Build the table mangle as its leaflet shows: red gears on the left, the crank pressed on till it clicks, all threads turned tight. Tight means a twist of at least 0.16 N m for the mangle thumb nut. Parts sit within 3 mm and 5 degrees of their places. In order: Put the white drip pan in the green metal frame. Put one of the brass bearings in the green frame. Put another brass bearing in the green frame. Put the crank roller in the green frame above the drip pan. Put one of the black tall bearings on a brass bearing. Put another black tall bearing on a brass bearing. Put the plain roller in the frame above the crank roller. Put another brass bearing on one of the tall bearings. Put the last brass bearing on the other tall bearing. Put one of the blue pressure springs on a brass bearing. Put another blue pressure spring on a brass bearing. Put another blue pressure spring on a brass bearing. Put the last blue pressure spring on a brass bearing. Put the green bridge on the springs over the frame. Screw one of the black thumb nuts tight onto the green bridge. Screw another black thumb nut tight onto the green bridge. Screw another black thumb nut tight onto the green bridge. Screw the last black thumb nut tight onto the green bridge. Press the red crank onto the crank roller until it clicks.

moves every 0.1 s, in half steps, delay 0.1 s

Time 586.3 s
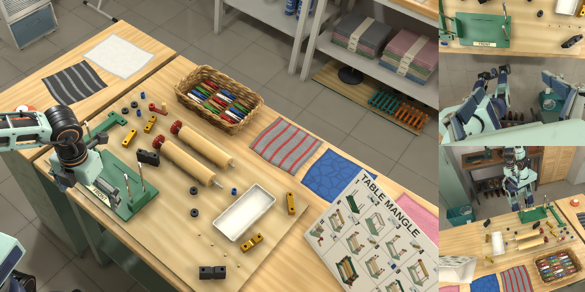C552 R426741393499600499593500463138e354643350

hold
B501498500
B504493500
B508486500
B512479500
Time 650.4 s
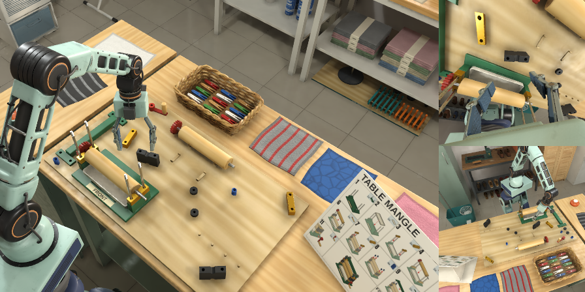C552 R442780466498595470600501495092e414660423

R525528524490534501500
R514526515495522501500
R508522510498510499500
R503510502
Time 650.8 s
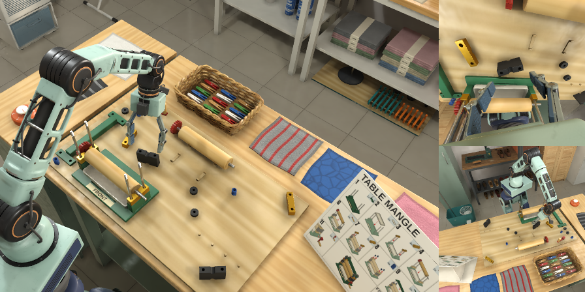C552 R448787472488592464595500469092e421671433

hold
hold
R502518501499502502500
R502538504
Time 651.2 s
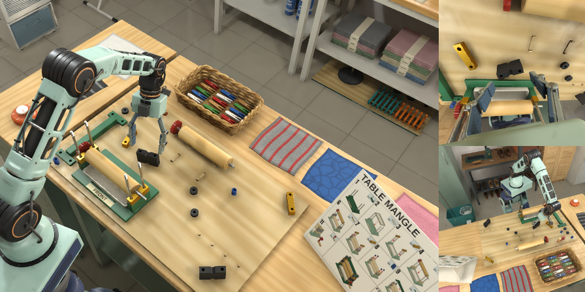C552 R449788472488593464595499468092e422673434

R502550504499502502500
R500548500
R500538500
R500526500
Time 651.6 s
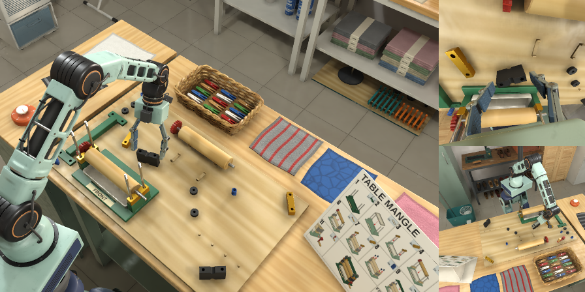C552 R449797472486592463594500466092e424678437

hold
R500504500
hold
R500500500502500501474
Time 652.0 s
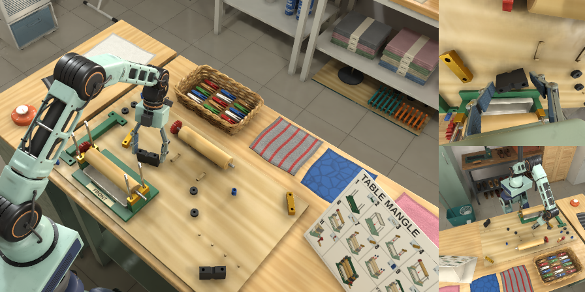C552 R449800472487592464594500466092e425680438

hold
hold
hold
hold
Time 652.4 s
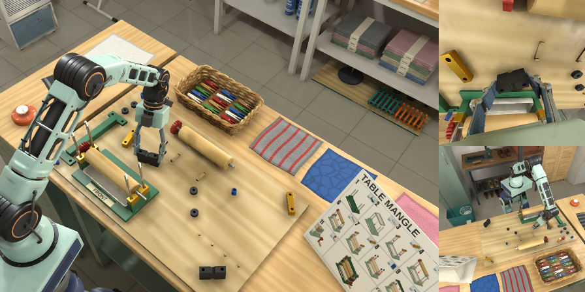C552 R449800472486592464594501466075e425679438

hold
hold
hold
R500482500
R500462500
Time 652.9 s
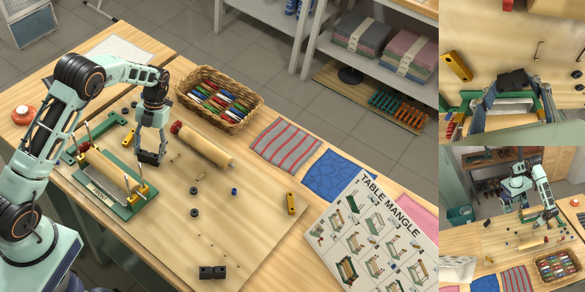C552 R449800472486592464594501466075e425679438

R498434499500498500500
R494414499498496499500
R487400499498494499500
R479400499500488500500
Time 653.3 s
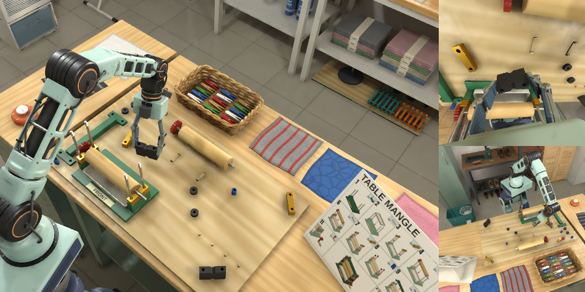C552 R448787472487592464595500468075e422672434

R472404500499482502500
R463408499497478501500
R452410499497470501500
R443416498500464500500
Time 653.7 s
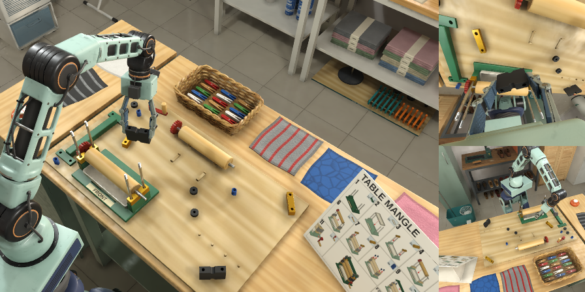C552 R441764472493593463598500482075e412660425

R431424498500458500500
R424432499499452502500
R417444499497448501500
R409454499498444499500
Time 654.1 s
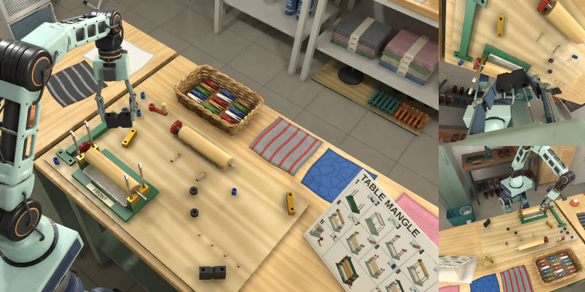C552 R428749472504593463599501511075e404653418

R409468499500444500500
R409476499499444502500
R418488500499448502500
R430498500499456502500
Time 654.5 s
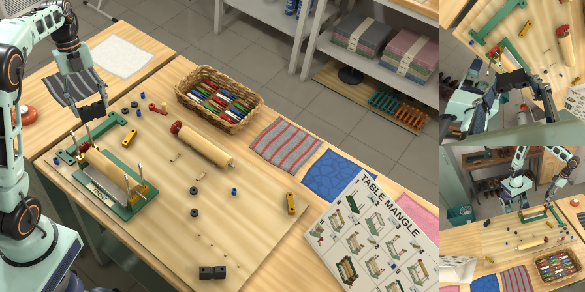C552 R409741472519593467586501551075e394648411

R444506499499466502500
R457510502500472500500
R473514502500482500500
R486514501499492502500
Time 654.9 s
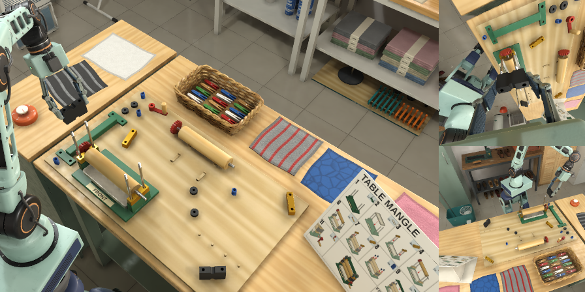C552 R396742472528592474568501574075e389647408

R496510500
R498502499502500501500
hold
R500498500500500500500
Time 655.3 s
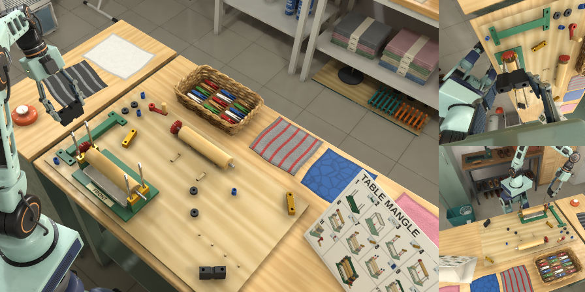C552 R394744472528593475565501576075e389647408

hold
hold
hold
hold
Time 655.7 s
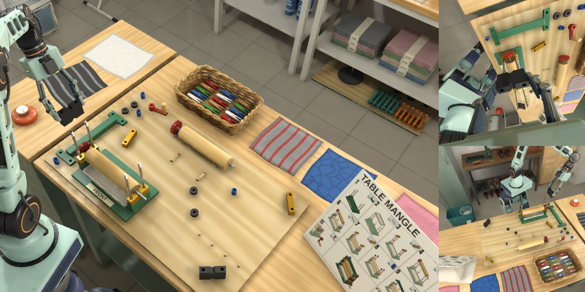C552 R394744472528593475565501576075e389647408

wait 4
R501500498
R505502496
R507504492
R508504491
R507504492
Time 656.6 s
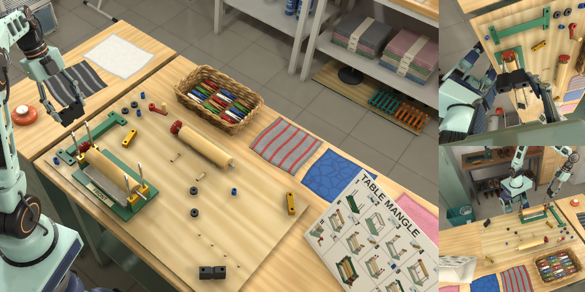C552 R395745470528593475565501576075e389646407

R507506492
R509506493
R509504493
R507504492498502499500
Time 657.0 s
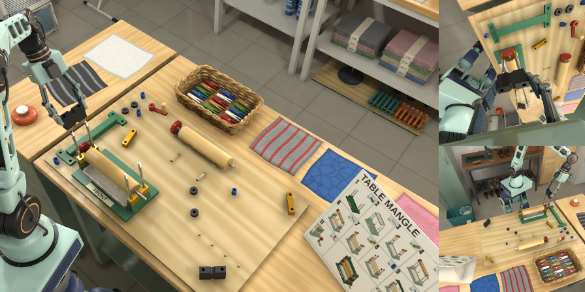C552 R397746469528593475565501576075e389646406

R505504491
R506506494
R505506496
R502508497
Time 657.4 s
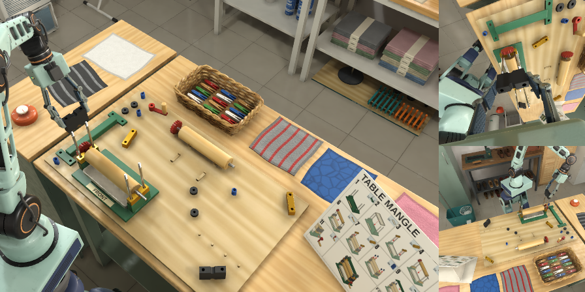C552 R398747467528592474565502576075e389646406

R501510498
R500512500
R500510500
R500510500
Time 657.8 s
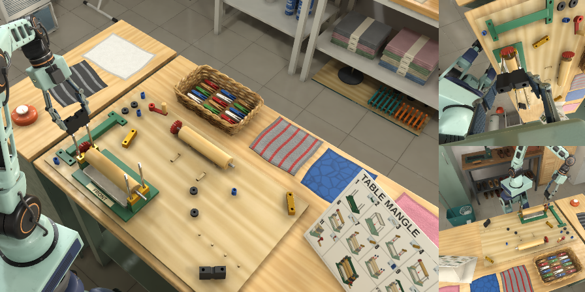C552 R398749467528592474565502576075e390646406

R500510500
R499512502
R499512502
R500510500
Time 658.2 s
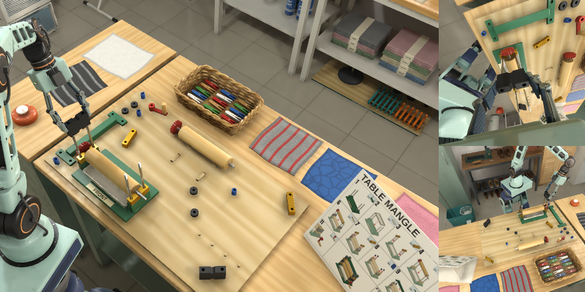C552 R398752467528592474565502576075e390646407

R500508500
R500506500
R500504500
hold
